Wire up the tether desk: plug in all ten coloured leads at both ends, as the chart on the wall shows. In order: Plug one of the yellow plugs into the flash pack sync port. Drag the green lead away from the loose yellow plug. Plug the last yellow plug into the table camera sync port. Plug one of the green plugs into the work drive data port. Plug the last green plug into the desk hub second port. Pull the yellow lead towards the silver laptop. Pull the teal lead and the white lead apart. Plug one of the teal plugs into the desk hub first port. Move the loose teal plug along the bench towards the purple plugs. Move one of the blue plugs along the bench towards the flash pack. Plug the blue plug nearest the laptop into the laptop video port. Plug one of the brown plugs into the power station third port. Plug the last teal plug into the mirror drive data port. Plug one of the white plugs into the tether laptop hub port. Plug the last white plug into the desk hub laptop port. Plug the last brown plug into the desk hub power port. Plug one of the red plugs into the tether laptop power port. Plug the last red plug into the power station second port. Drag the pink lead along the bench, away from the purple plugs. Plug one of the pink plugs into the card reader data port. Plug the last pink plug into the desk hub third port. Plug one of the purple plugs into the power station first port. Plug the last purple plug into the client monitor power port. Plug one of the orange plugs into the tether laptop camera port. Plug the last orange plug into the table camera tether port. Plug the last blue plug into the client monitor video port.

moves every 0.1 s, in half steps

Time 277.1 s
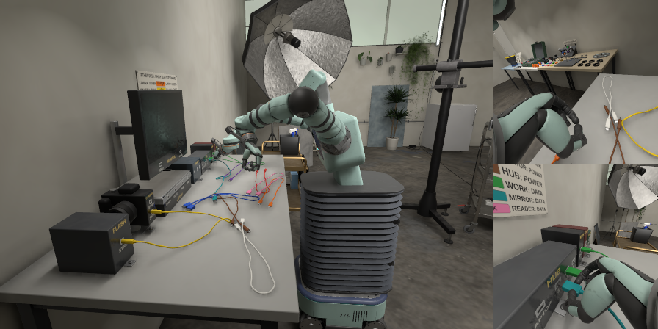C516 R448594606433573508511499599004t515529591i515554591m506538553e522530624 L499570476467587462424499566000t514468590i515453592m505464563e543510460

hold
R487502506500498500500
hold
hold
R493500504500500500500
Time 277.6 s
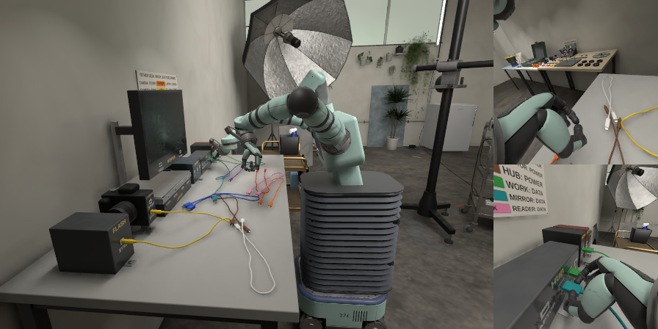C516 R447594606433574509512499599004t515529591i515554591m506538553e522531623 L498570476467587462424500566000t514468590i515453592m505464563e543510460

R491500505500504500500
R489500505
R487500506500502500500
R487500506498502501500
R485500504498502501500
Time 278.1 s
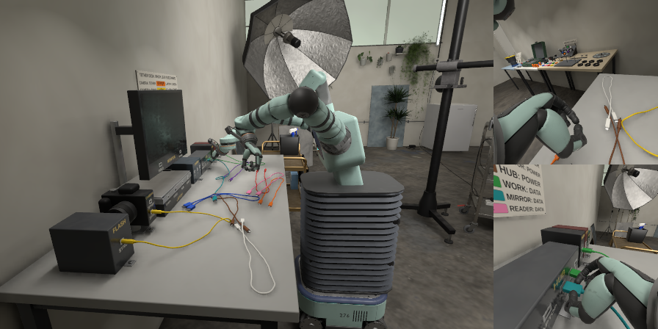C516 R446594607433574511515499599004t513530591i515555592m506538553e522533621 L499570476467587462424499566000t514468590i515453592m505464563e543510460

R485500504
R486500504
hold
hold
hold
R493500504t503513493i502487494
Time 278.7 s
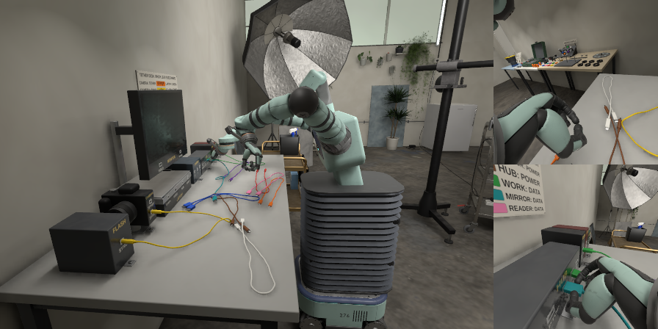C516 R445594607434574512516499599004t512530590i515555592m506538553e522534620 L499570476467587462424499566000t514468590i515453592m505464563e543510460

R497500503t501500500i500499500
R501502502t500499500i500501500
R502500501t500498500i500502500
R504496499t500497500i500503500
R508490500t500497500
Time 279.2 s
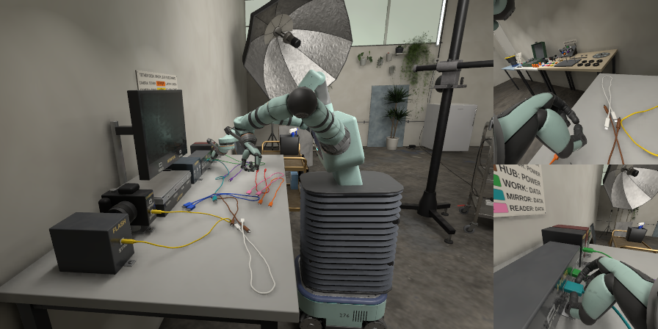C516 R445594606434574512516499599007t512528590i515557591m506538553e522533621 L498571476467587462424500565000t514468590i515453592m505464563e543510460

R516482500i500502500
R529472499t500497500m500500501
R548460493500494500500t501497500i499499500m500499504
R560454486500486500500t502497500m500498506
R553464482499478498500m500499506
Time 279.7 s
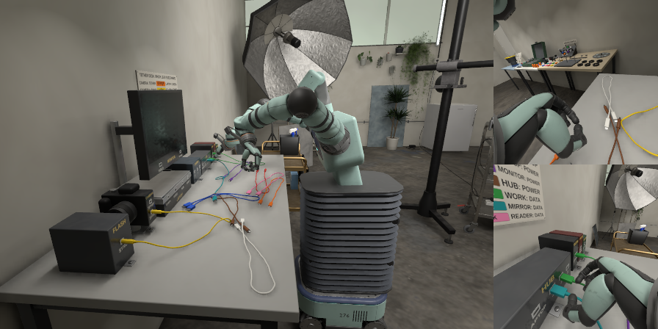C516 R454586604433573508510499600011t513524590i514558591m506537557e525521626 L498570476467587462424500565000t514468590i515453592m505464563e543510460

R538480481501470496500i500499500m500500505
R530492481501466496500
R528494480499466498500m500500502e505492534
R528494480499466498500t501499500
R528496480499466496500
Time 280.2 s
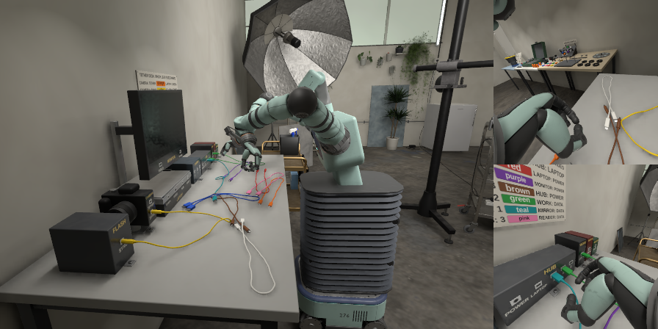C516 R463584597435575487479498598011t514523590i514557591m506537562e528515634 L498571476467587462424500566000t514468590i515453592m505464563e543510460

R527496476499466496500
R527496476501466498500
R525498479501466498500
R525498479499466498500
R525498479499466498500
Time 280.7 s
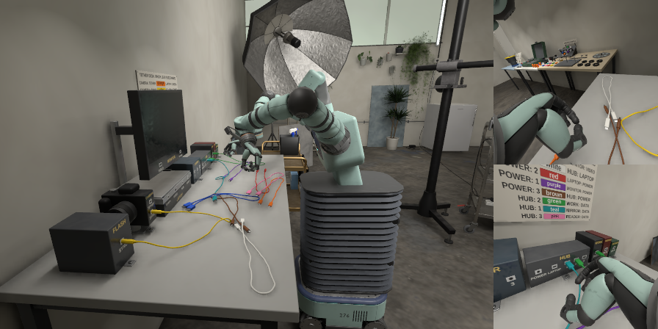C516 R470584590445577467448499585012t514522590i514557591m506537562e530512642 L498571476467587462424500566000t514468590i515453592m505464563e543510460

R525496477501464498500
R525496477501464498500
R525498477501466498500
R523498477501466498500
R523498477499466498500
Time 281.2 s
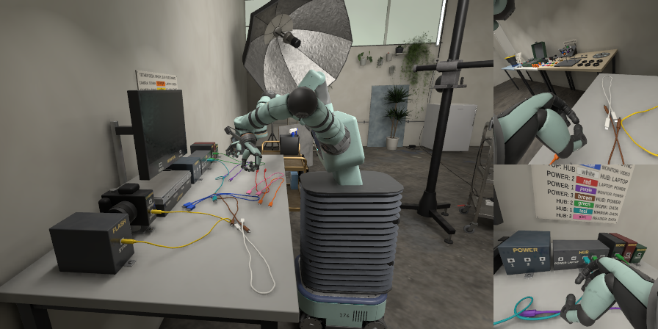C516 R477584582460579453422499563012t514522590i514557591m506537562e532512648 L498571476467587462424500566000t514468590i515453592m505464563e543510460

R525498477499466498500
R525496477502466499500
R524496475502464499500
R522498475501464498500
R525498477501466498500
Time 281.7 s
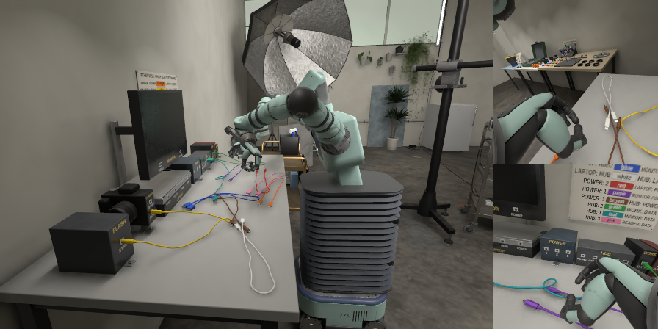C516 R483584574479580444406499534012t514522590i514557591m506537562e533514653 L498570476467587462424500566000t514468590i515453592m505464563e543510460

R524498475500466500500
R524498475500466500500e501502504
R524496475502466499500e501500504
R524496475502464499500e501500502
R522498475502466499500e498498494
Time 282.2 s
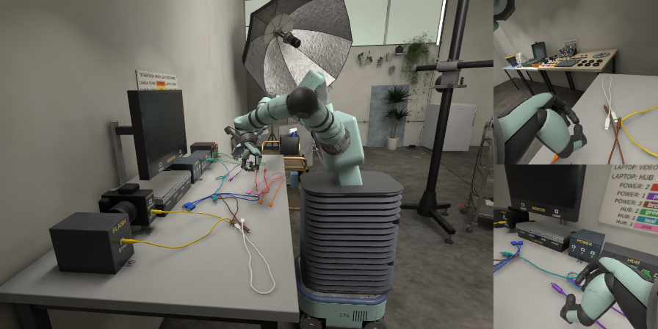C516 R490584567499581442400499501012t514522590i514557591m506537562e534514655 L498570476467587462424500566000t514468590i515453592m505464563e543510460

R524498475502466499500
R524496475502466499500
R521498478500474500500
R516496483500482500500
R510498491
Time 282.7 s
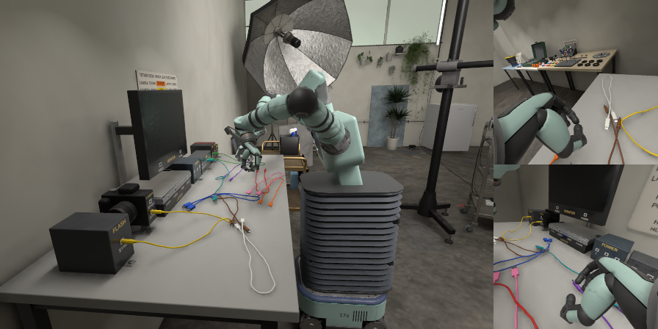C516 R496584560514582445403499474012t514522590i514557591m506537562e534512651 L498571476467587462424500566000t514468590i515453592m505464563e543510460

R506498498
hold
hold
hold
B503506500
B507517500
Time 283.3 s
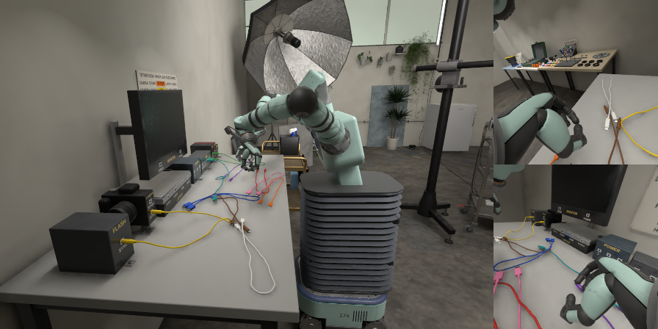C516 R496584559514582444403499474012t514522590i514557591m506537562e533512650 L498570476467586462424500566000t514468590i515453592m505464563e543510459

B512529500
B516539500
B519547500
B522553500
B523556500
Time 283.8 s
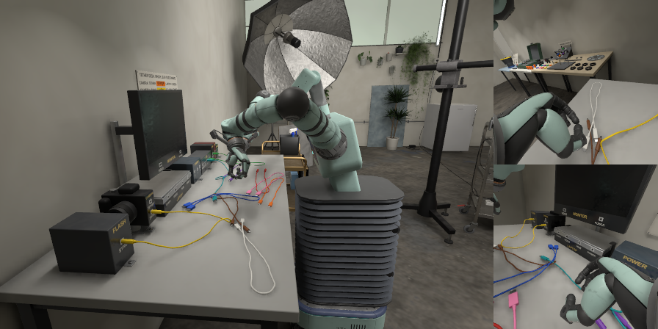C516 R484584537515582445403499474012t514522590i514557591m506537562e521512629 L486571453467587462424500565000t514468590i515453592m505464563e531510438

B523556500
B522553500
B520547500
B516539500
B512529500
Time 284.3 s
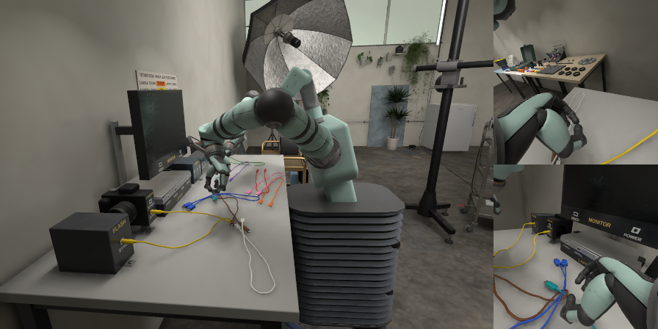C516 R470584510515582445403500474012t514522590i514557591m506537562e507512603 L472571427467587463424500566000t514468590i515453592m505464563e517510412

B507517500
hold
hold
hold
hold
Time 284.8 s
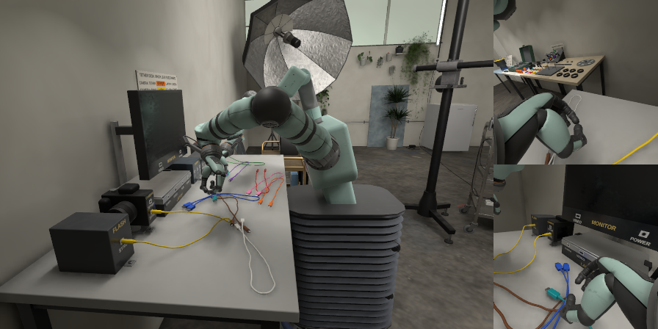C516 R468584508514582444403499474012t514522590i514557591m506537562e505512599 L470570424467586462425500566000t514468590i515453592m505464563e515510408

hold
hold
hold
hold
R495516495t500498500i500502500
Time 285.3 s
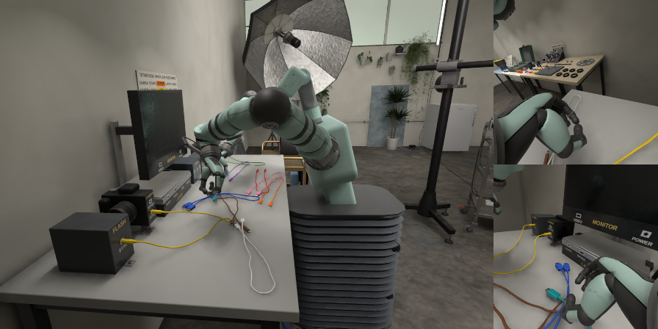C516 R468584507514582445403499474012t514522590i514557591m506537562e505512599 L470570423467587462424500566000t514468590i515453592m505464563e515510408

R486534485
R483538482500498500500
R483534484
R489522490
R497510497
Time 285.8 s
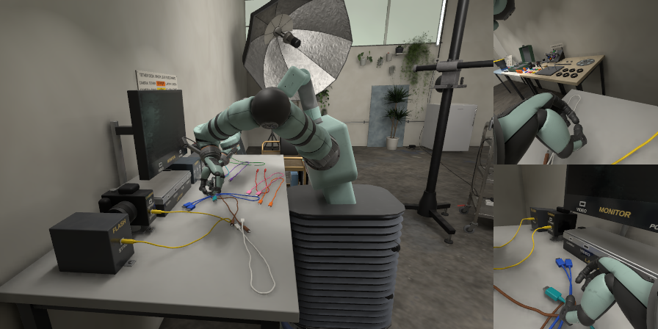C516 R464594503515582445404500473015t514520590i514559592m506537562e500521594 L470571423467587462425500566000t514468590i515453592m505464563e515510408

hold
R502500501
hold
hold
hold
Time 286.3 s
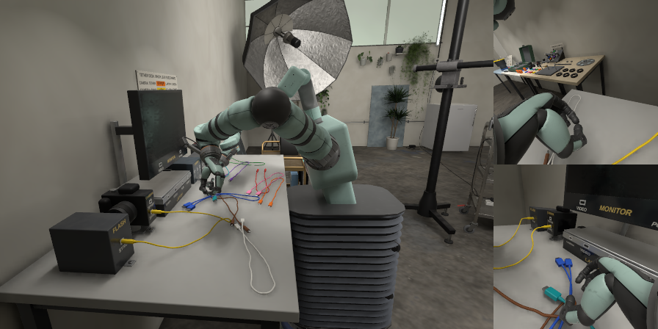C516 R463595503515582445404500473015t514520590i514559592m506537562e499522594 L470571423467587462424500566000t514468590i515453592m505464563e515510408

R504504493500506500500
R506512484500514500500
R508520475498518501500
R510528468498518501500
R510528466
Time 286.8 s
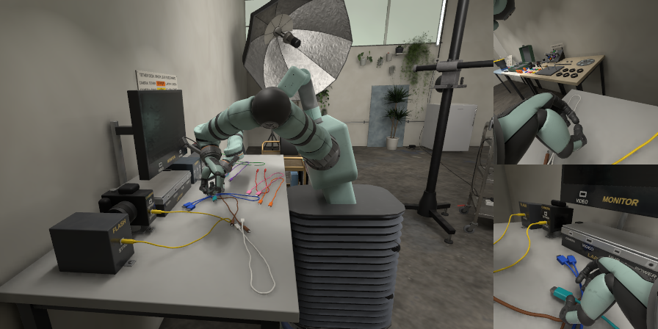C516 R464601496508582443401500486015t514520590i514559592m506537562e496529590 L470571423467587462424500566000t514468590i515453592m505464563e515510408

R507524471500504500500
R505522486
R505520497
R502512501
R502504501
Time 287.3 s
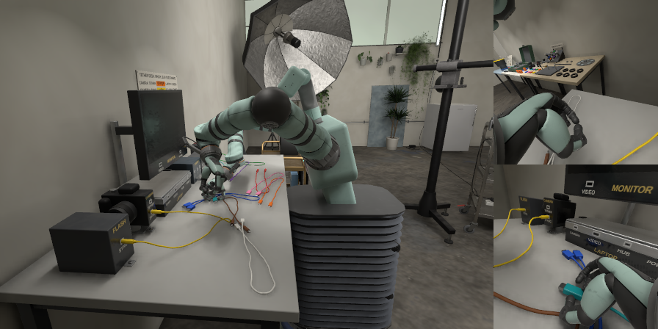C516 R465606493508582443401500487015t515520590i514559592m506536562e494535585 L470570423467587462424500566000t514468590i515453592m505464563e515510408

R502502501
Rt499500501m499500501
hold
hold
Rm500500501
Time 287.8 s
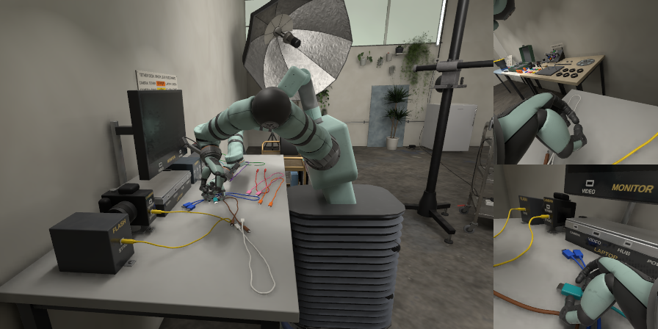C516 R465606493508582443401500487015t514520591i514559591m505536562e494535585 L470571423467587462424500566000t514468590i515453592m505464563e515510408

Rm500500501
hold
Rt499500500
Rt499502500i500498500
Rt500505500i500495500
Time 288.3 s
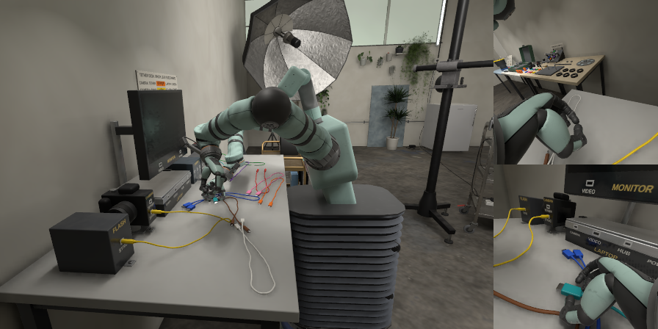C516 R465606493508582443401500487014t514521591i514558591m505536562e494535585 L470571423467587462424500566000t514468590i515453592m505464563e515510408

hold
Ri501495500
Rt499498499i500495500
Ri500495500
Ri500495500
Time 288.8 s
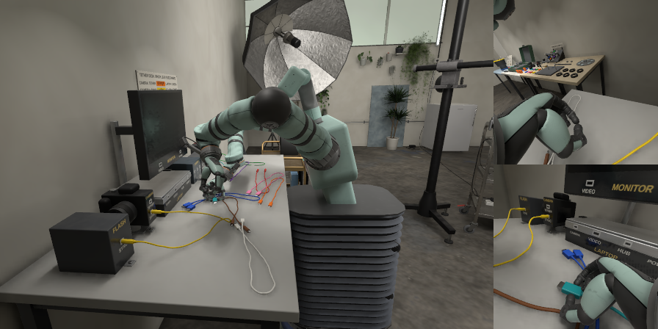C516 R465606493508582443401500487009t515521590i515551592m505536562e494535585 L470571423467587462424500566000t514468590i515453592m505464563e515510408

Ri500495500
Ri501495500
Rt500502500i501497498
Rt501513496i503488493m501500498
Rt502522491i504482486m501500497
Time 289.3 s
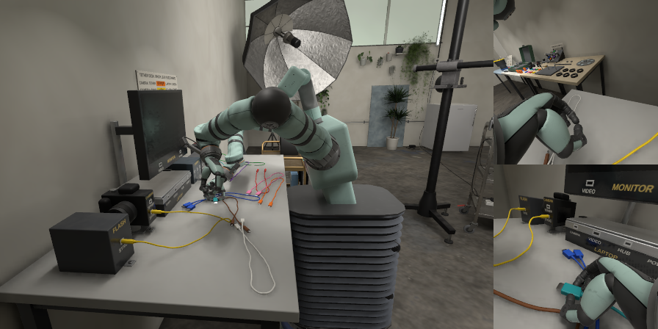C516 R465606493508582443401500487007t515523591i515548592m505536561e494535585 L470571423467587462424500566000t514468590i515453592m505464563e515510408

Rt502525487i505479483
Rt502525485i505477482m500500497
Ri506477481m500500497
Rt502525484
Rt502525483i506475480m500500497
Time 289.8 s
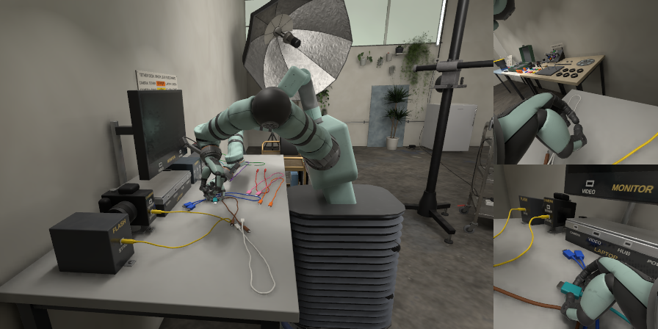C516 R465606493508582443401500487005t516524592i515548593m506536557e494535585 L470570423467587462424500566000t514468590i515453592m505464563e515510408

hold
hold
Rt502526482i507474479m500500498
hold
hold
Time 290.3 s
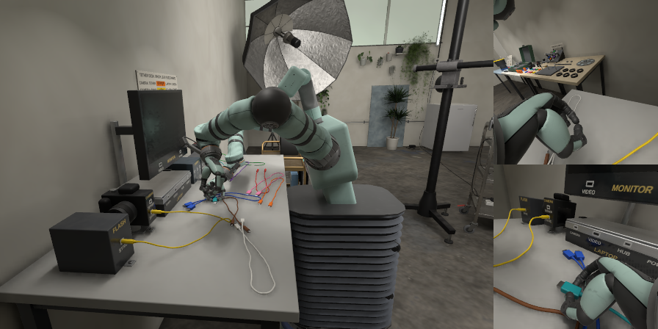C516 R465606493508582443401500487005t517525592i515548593m506536554e494535586 L470570423467587462424500566000t514468590i515453592m505464563e515510408

Ri507474478m500501499
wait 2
R501494504
R502484506
R503468512t501525483i506475479m500501499e507472511
R506456523t500521487i505478484m500501498e512462520
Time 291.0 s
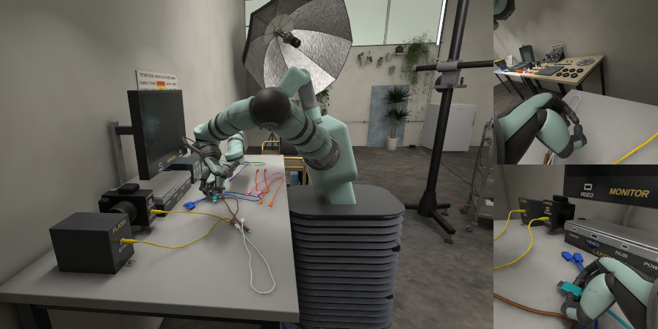C516 R465603494508582443401500487006t517525592i515548594m506538553e495532587 L470571423467587462424500566000t514468590i515453592m505464563e515510408

R506464538500506500500t500517490i504481488e513472532
R505478548500512500500t500514492i504483490e512484538
R506490554500512500500e513490540
R507496556500512500500m500500501
R506496554500512500500
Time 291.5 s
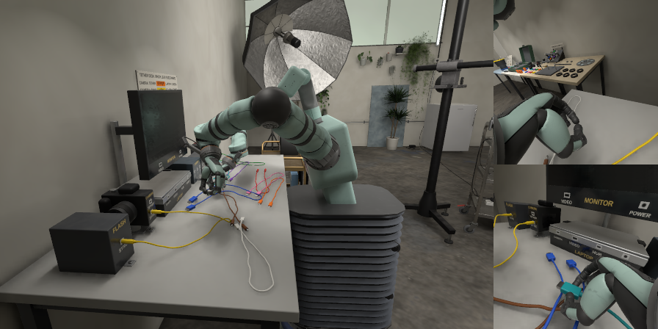C516 R466598507502582442400500496006t516524592i515548594m506538552e499527597 L470570423467587462424500566000t514468590i515453592m505464563e515510408

R506496552500512500500t500515492
R505498542500510500500
R504498530500506500500
R502498516
hold
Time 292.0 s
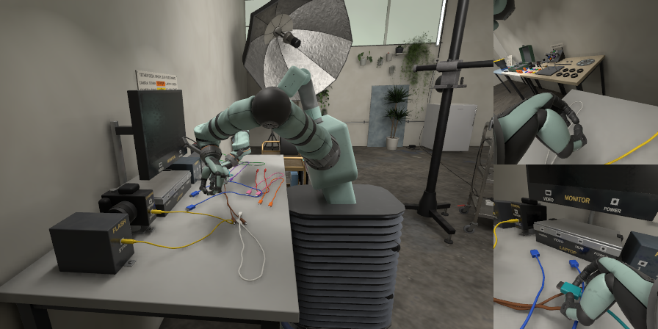C516 R467598517498582442400500504006t516524592i515548594m506538552e502527605 L470570423467587462424500566000t514468590i515453592m505464563e515510408

R502498501
hold
hold
hold
R502496499
R500496500
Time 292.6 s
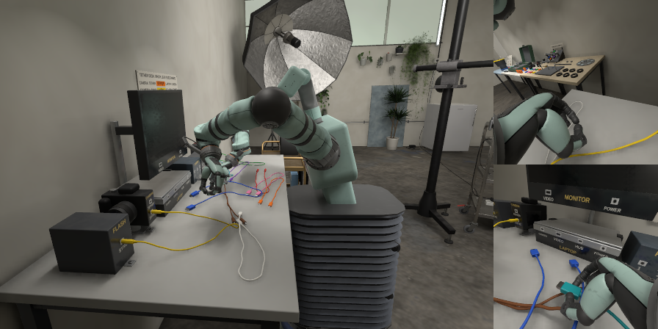C516 R467598516498582442400500503006t516524592i515548594m506538552e502527605 L470570423467587462424500566000t514468590i515453592m505464563e515510408

hold
hold
hold
R513500501
R527504499498496499500e499538521
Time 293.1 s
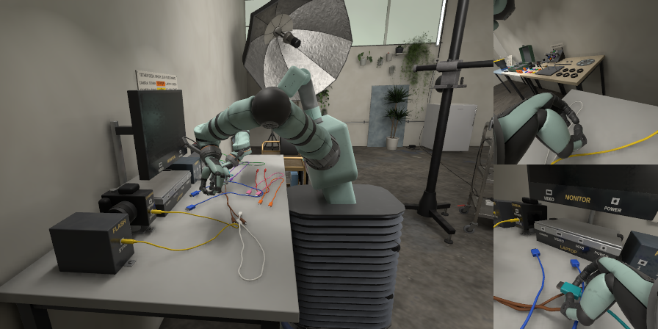C516 R468598516498581442400500503006t516524592i515548594m506538552e502527605 L470571423467587462424500566000t514468590i515453592m505464563e515510408

R537508498496494499500e504622561
R532508504496494499500t500517491i504482488e516674568
R516504512t501519489i505480486e520628544
R505498509498500501500t501522487i505478483e512554515
Rt501520489i505480486
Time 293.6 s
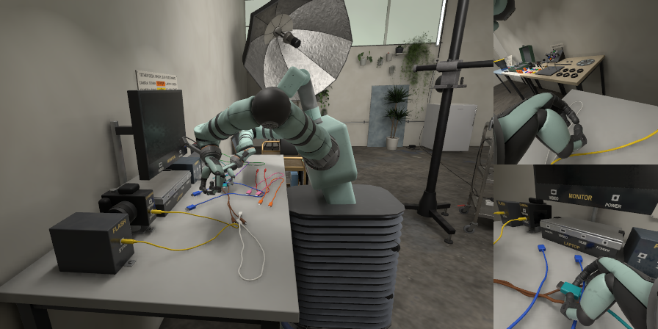C516 R473599517501580440400501500006t516524592i515548594m506538552e504555617 L470570424467587462424500566000t514468590i515453592m505464563e515510407

R503498497t500517491i504482488
Rt500515492i504484490
hold
hold
hold
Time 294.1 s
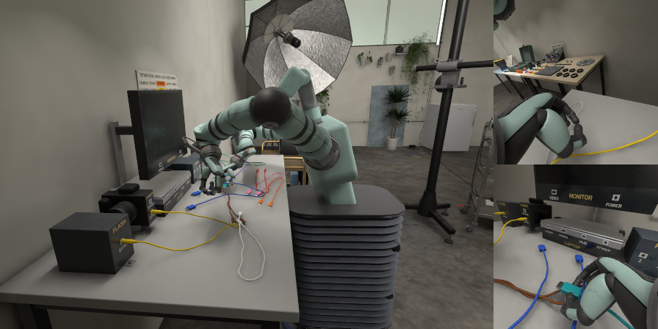C516 R473600517501580440400501500006t516524592i515548594m506538552e505555617 L470570423467587462424500566000t514468590i515453592m505464563e515510408

R502500501500496500500
R504506501501490502500
R505510503501484502500
R505512503501478502500
R505512503500480500500
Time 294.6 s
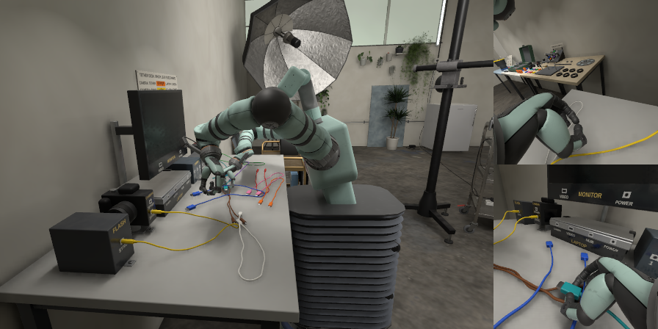C516 R474603517508581441401500486006t516524592i515548594m506538552e506556618 L470570423467587462424500566000t514468590i515453592m505464563e515510408

R505510503500486500500
R502508501501492502500
R502508501
R502506501
R502504499
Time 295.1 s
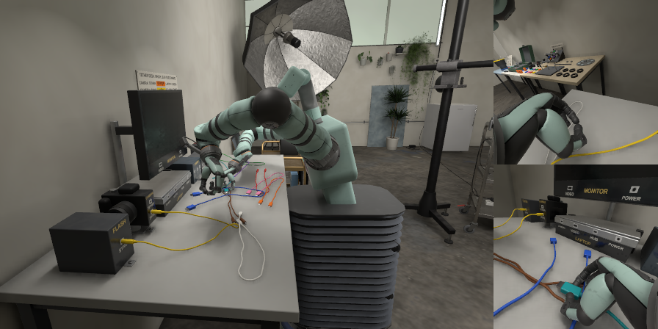C516 R474605517510581442402499481006t516524592i515548594m506538552e507557619 L470570423467587462424500566000t514468590i515453592m505464563e515510408

hold
Rt500518491i504482488
Rt501520489i505480485
Rt501522487i505478483
Rt501523486i505477482
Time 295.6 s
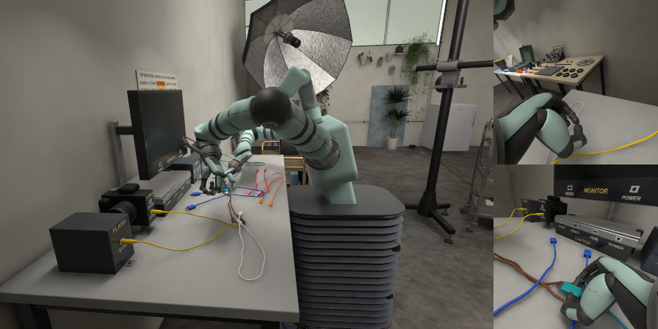C516 R474606517510581442402499481006t516524592i515548594m506538552e507558619 L470570423467587462424500566000t514468590i515453592m505464563e515510408

Rt500517491i504484488m500499502
Rt499506497i501499495m500499505
Rt498497499i499510498m500499508
Rt498495499i499511498m500500506
Rt498494500i499510500m500500505
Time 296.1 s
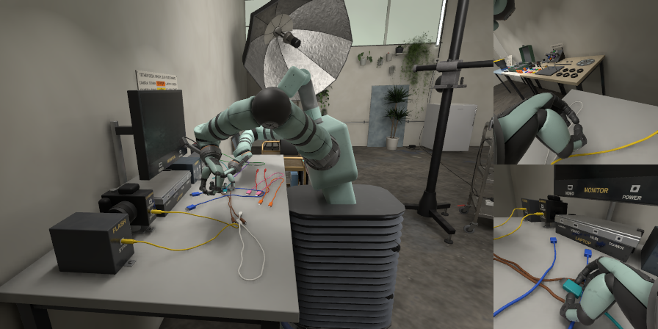C516 R474606517510581442402499481012t515522590i515557591m506537560e507558619 L470571423467587462424500566000t514468590i515453592m505464563e515510408

Rt498495500i499507500
Rt497496500i499505500
hold
Rt499502500i500497499
Rt500508499i501490498m500500498
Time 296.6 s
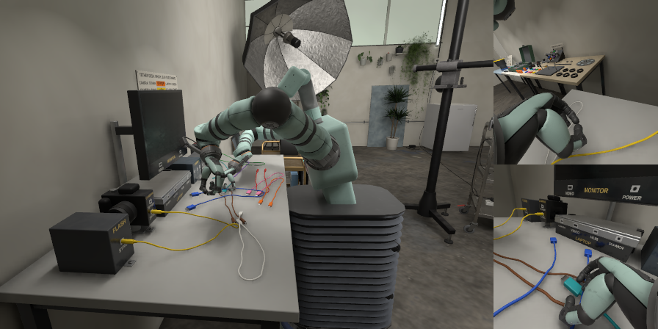C516 R474606517510581442402499481016t514520590i514560591m506537562e507558619 L470570423467587462424500566000t514468590i515453592m505464563e515510408

Rt501515496i503485495m500500497
R502498501500500500500t501516494i502485494
Rt499494502i499506503m500500502
R502496499t499492502i499507503
R503488495t499490503i499508503
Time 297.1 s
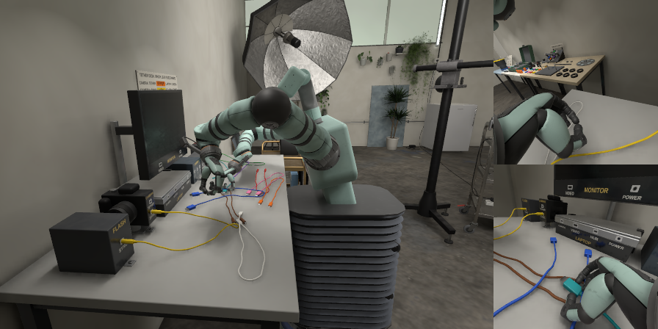C516 R474605517511581442402500481013t514522590i514558592m506537562e506558619 L470570423467587462424500566000t514468590i515453592m505464563e515510408

R504474491t499492502
R501454487i500501500
R495442489t500501499i500498499
R493450496t500503499
R494466500
